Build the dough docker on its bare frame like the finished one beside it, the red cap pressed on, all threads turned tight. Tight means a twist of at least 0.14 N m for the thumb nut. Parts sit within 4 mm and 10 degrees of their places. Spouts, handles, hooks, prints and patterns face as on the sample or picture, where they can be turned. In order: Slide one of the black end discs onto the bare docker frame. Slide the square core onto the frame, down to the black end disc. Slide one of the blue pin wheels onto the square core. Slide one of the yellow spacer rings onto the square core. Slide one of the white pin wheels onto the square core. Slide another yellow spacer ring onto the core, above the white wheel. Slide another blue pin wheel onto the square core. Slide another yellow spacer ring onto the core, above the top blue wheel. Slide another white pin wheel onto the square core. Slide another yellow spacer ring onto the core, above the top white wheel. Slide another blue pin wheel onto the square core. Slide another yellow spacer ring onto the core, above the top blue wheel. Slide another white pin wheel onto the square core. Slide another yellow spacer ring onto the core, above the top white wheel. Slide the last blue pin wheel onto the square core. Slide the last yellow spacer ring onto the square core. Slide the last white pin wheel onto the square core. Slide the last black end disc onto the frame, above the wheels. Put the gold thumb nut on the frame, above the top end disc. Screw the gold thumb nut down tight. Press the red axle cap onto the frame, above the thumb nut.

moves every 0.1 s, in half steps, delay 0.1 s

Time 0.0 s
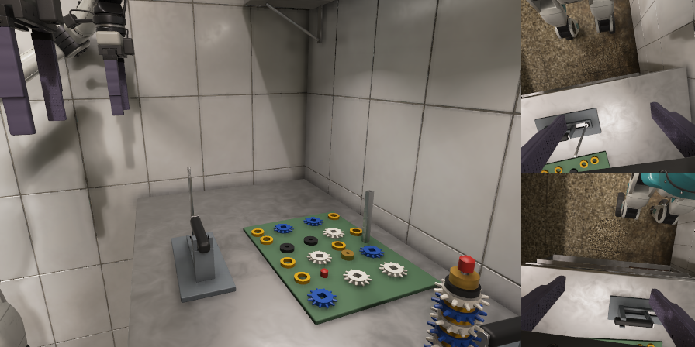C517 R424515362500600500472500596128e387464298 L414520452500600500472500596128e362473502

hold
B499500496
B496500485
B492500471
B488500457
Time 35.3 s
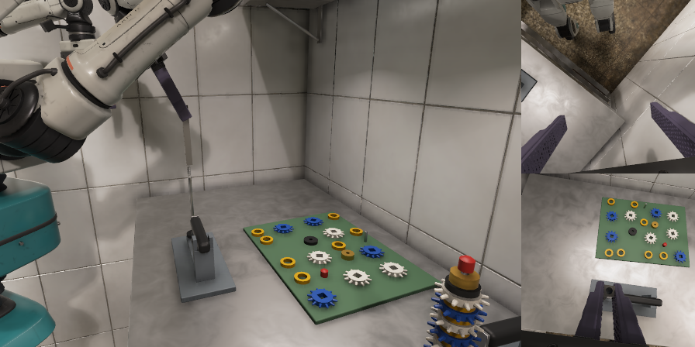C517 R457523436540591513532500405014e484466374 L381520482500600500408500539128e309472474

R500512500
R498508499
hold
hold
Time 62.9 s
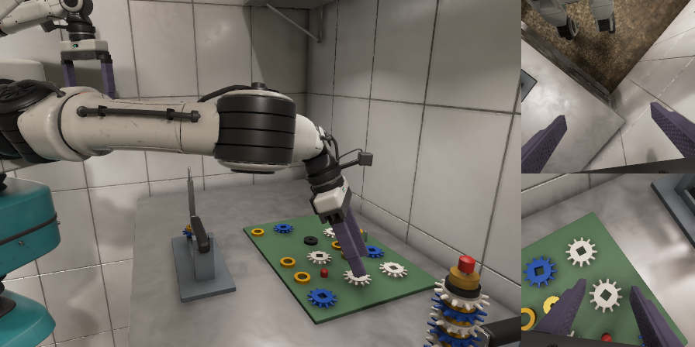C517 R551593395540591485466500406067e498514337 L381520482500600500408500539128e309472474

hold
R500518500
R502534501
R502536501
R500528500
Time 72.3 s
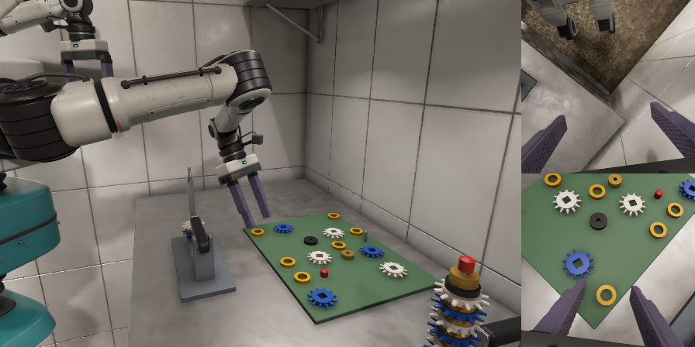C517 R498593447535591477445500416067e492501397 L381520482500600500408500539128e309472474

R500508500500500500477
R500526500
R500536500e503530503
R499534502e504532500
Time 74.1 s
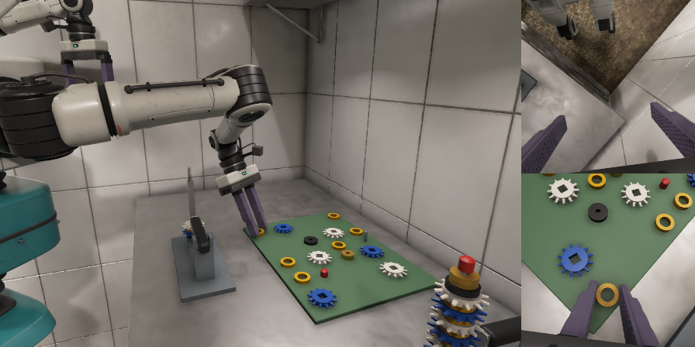C517 R498599447535591477445500416033e493507397 L381520482500600500408500539128e309471474

R485422488
R474412484
R465412479e500456477
R459416474e497456480
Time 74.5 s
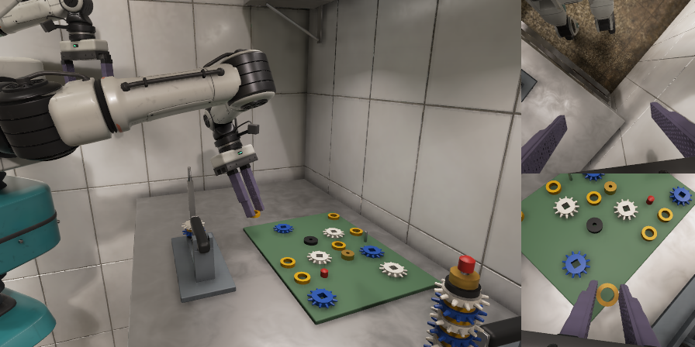C517 R495584445535591477445500416033e494500393 L381520482500600500408500539128e309471474

R452420469e496460482
R445424469
R442426468
R437430468
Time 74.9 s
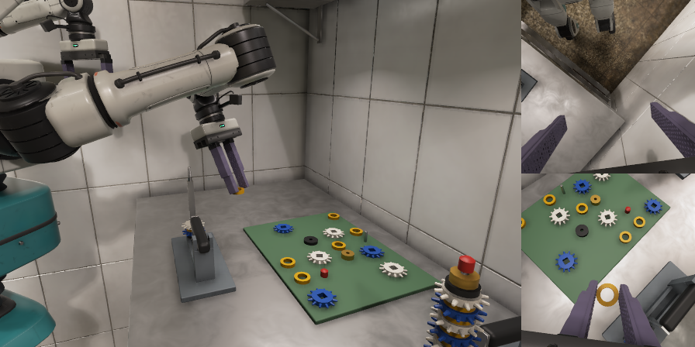C517 R485565439536591478445501416033e493491388 L381520482500600500408500539128e309472474

R434436471e479448499
R428442475e470438506
R421448483e461436513
R430466498e461450524
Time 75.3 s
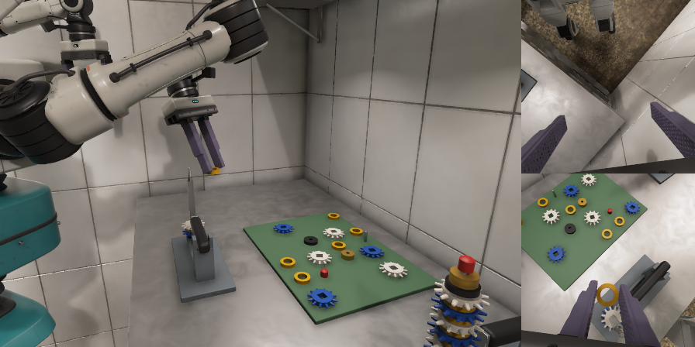C517 R472552433536591477445501416033e489480387 L381520482500600500408500539128e309472474

R450490513e469474531
R471504519
R489506511
hold
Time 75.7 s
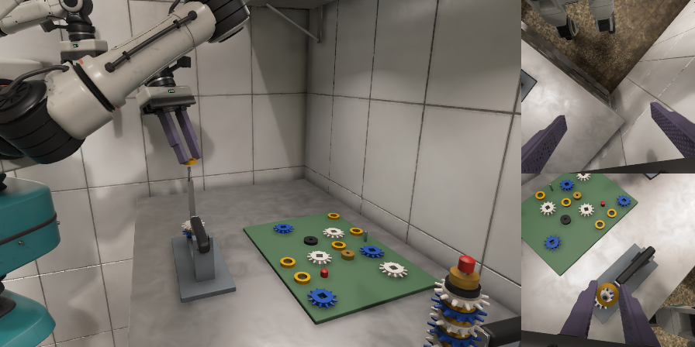C517 R458547434536590476445500416033e482473393 L381520482500600500408500539128e309472474

R500500500
hold
R499512502
R500532500
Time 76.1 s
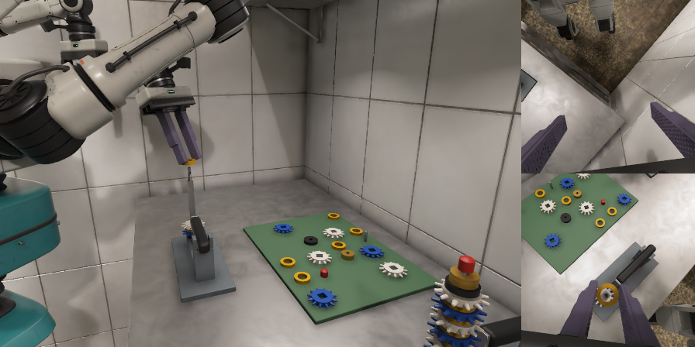C517 R458547434535591477445500416033e482474393 L381520482500600500408500539128e309472474

R500544500
R500546500
R500538500
R500526500
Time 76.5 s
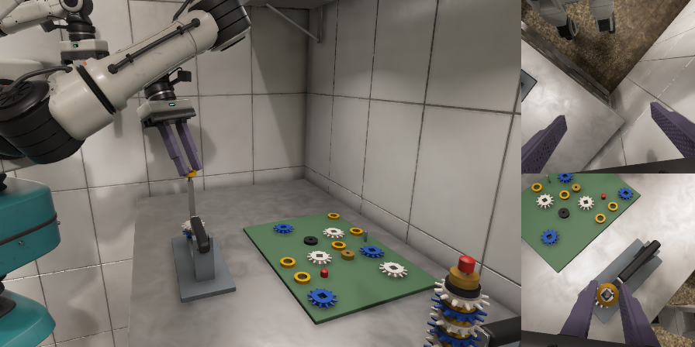C517 R458555434535590476445500416033e483477396 L381520482500600500408500539128e309472474

R500514500
hold
hold
hold
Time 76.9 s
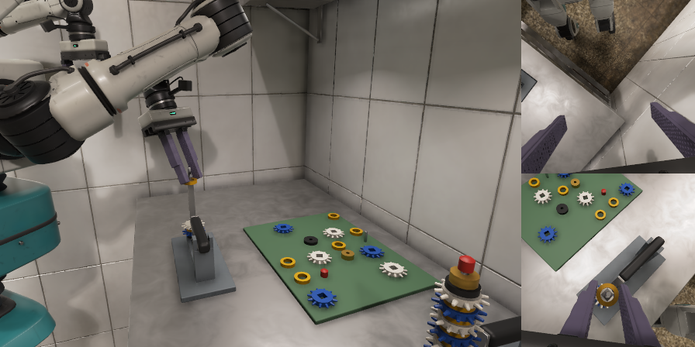C517 R458559434535591477445500416033e484479397 L381520482500600500408500539128e309472474

R500522500
R500546500e500514513
R500564500e499520519
R499576502e502530522
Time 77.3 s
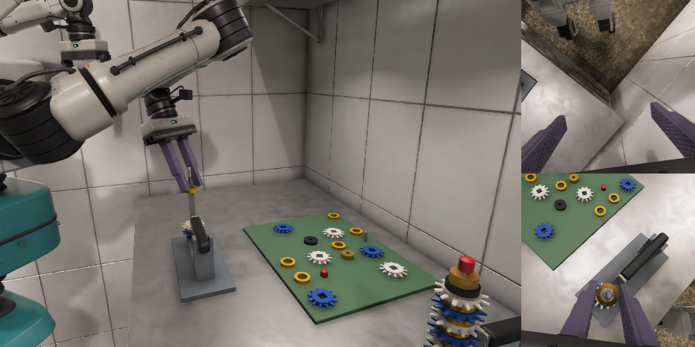C517 R458566434536590476445500416033e484480398 L381520482500600500408500539128e309472474

R499578502e502536524
R500572500e501532522
R500554500e501526515
R498534499
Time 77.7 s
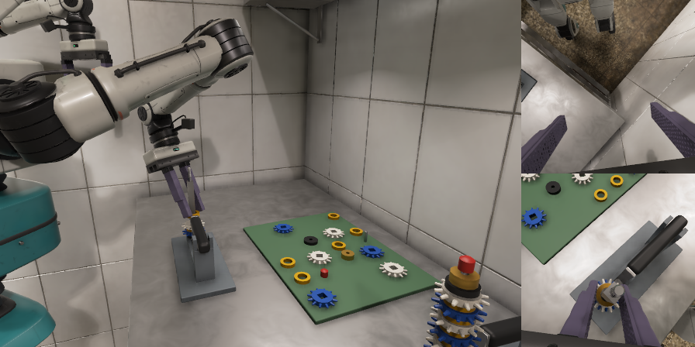C517 R458582434536590476445500416033e484488404 L381520482500600500408500539128e309472474

R500516500
R500504500
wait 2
R500500500500500500534
hold
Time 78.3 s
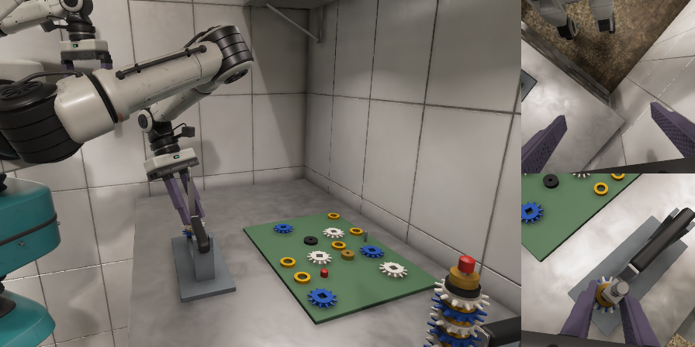C517 R458585434535591477445500416033e484490405 L381520482500600500408500539128e309472474

hold
hold
hold
hold
R500496500
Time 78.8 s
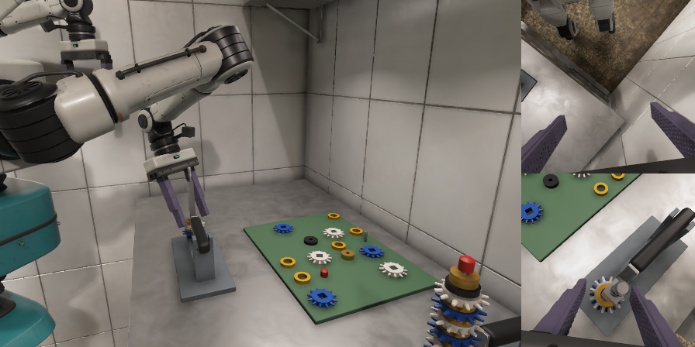C517 R458585434535591477445500416067e484490405 L381520482500600500408500539128e309472474

R494476504
R488454510
R473434520
R463424535
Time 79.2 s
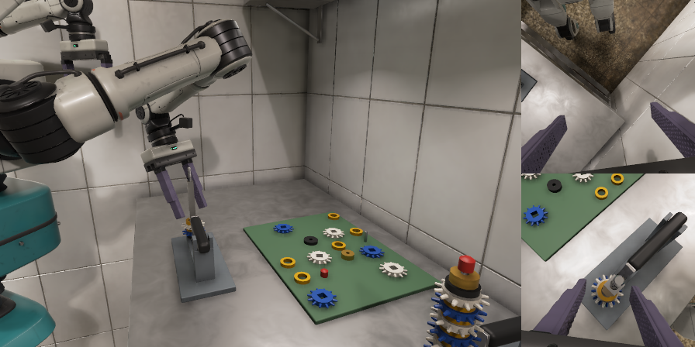C517 R456578436535591477445500416067e483488405 L381520482500600500408500539128e309472474

R473440562e461472530
R497462582e461488537
R533486583500502500500e479508526
R566506569e500520513
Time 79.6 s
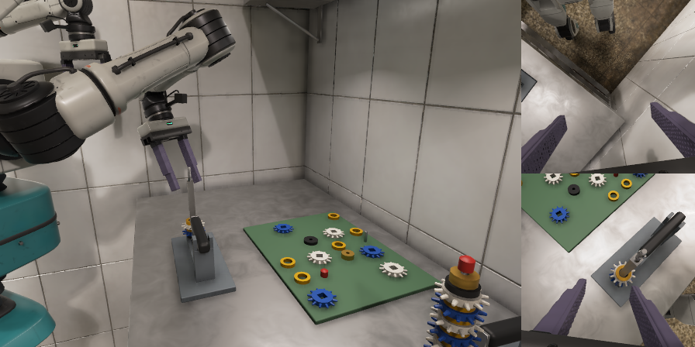C517 R453567451535591476445500417067e475483410 L381520482500600500408500539128e309472474

R589520548e515524499
R597528532503502499500e522526491
R601534521e526526486
R603536511501502498500e527528484
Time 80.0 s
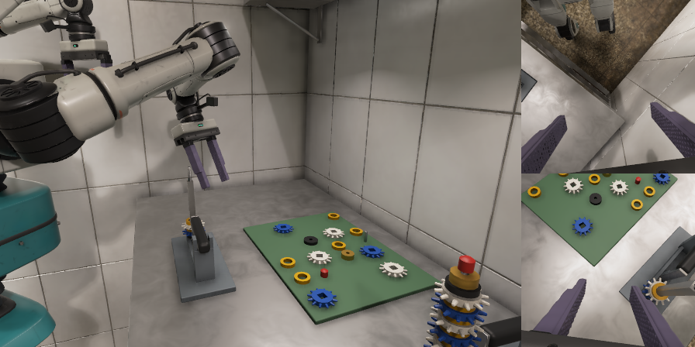C517 R469570460534591476444500417067e477488412 L381520482500600500408500539128e309472474

R601538504e525528484
R599542498500502500500e523528483
R596542493e529538479
R597544487e531542475
